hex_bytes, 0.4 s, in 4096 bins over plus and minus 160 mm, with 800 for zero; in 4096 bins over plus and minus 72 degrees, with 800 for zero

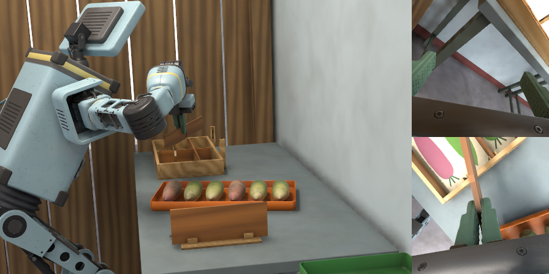R -100 406 2020, 9 96 28, 95 0 -30, 5. L -535 591 2450, 96 27 -10, 7 -56 -83, 110. Base. Camera 585, -1 21 98, 100 5 0

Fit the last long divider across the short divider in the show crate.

CF457E93B8737F967FFF7800800800800800800000800800800
